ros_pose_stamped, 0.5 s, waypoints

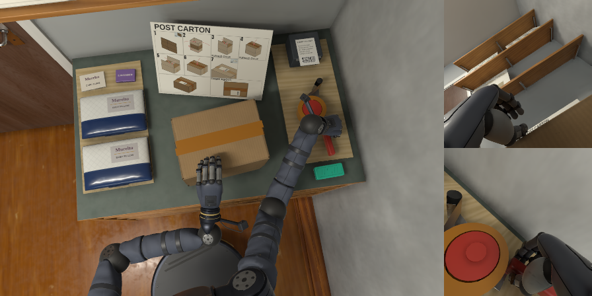R 411 -748 849, 1 -5 -100, -17 -99 5, 16, tips 14 31 124, 21 62 125, 5 62 124, -12 61 120, -29 59 109. L 430 -300 1067, 86 -44 -27, -24 13 -96, 15, tips 15 -32 125, 21 -62 125, 4 -62 125, -13 -63 122, -28 -65 109. Base. Camera 262 -232 2034, 20 -10 -97, -44 -90 0
right_pose: {position: {x: 0.4107, y: -0.7478, z: 0.8493}, orientation: {x: 0.996, y: -0.083, z: 0.008, w: 0.024}}
right_gripper: {position: 0.0164}
right_thumb: {thumb_x: 0.0142, thumb_y: 0.0307, thumb_z: 0.1241}
right_index: {index_x: 0.0206, index_y: 0.0624, index_z: 0.1252}
right_middle: {middle_x: 0.0048, middle_y: 0.0618, middle_z: 0.1245}
right_ring: {ring_x: -0.0123, ring_y: 0.0607, ring_z: 0.1199}
right_little: {little_x: -0.0288, little_y: 0.0594, little_z: 0.1087}
left_pose: {position: {x: 0.4298, y: -0.2996, z: 1.0668}, orientation: {x: -0.416, y: 0.681, z: -0.514, w: 0.314}}
left_gripper: {position: 0.0155}
left_thumb: {thumb_x: 0.0150, thumb_y: -0.0317, thumb_z: 0.1247}
left_index: {index_x: 0.0208, index_y: -0.0622, index_z: 0.1251}
left_middle: {middle_x: 0.0040, middle_y: -0.0620, middle_z: 0.1252}
left_ring: {ring_x: -0.0125, ring_y: -0.0627, ring_z: 0.1216}
left_little: {little_x: -0.0279, little_y: -0.0650, little_z: 0.1095}
base: {forward: 0.0000, left: 0.0000, turn_left: 0.000}

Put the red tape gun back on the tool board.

right_pose: {position: {x: 0.4183, y: -0.7412, z: 0.8429}, orientation: {x: 0.994, y: -0.106, z: 0.033, w: 0.003}}
right_gripper: {position: 0.0012}
right_thumb: {thumb_x: 0.0162, thumb_y: 0.0587, thumb_z: 0.1131}
right_index: {index_x: 0.0200, index_y: 0.0457, index_z: 0.1191}
right_middle: {middle_x: 0.0051, middle_y: 0.0551, middle_z: 0.1217}
right_ring: {ring_x: -0.0118, ring_y: 0.0571, ring_z: 0.1182}
right_little: {little_x: -0.0271, little_y: 0.0585, little_z: 0.1089}
left_pose: {position: {x: 0.4315, y: -0.2990, z: 1.0622}, orientation: {x: -0.416, y: 0.682, z: -0.513, w: 0.315}}
left_gripper: {position: 0.0285}
left_thumb: {thumb_x: 0.0130, thumb_y: -0.0188, thumb_z: 0.1256}
left_index: {index_x: 0.0208, index_y: -0.0624, index_z: 0.1252}
left_middle: {middle_x: 0.0040, middle_y: -0.0622, middle_z: 0.1253}
left_ring: {ring_x: -0.0125, ring_y: -0.0622, ring_z: 0.1216}
left_little: {little_x: -0.0278, little_y: -0.0654, little_z: 0.1095}
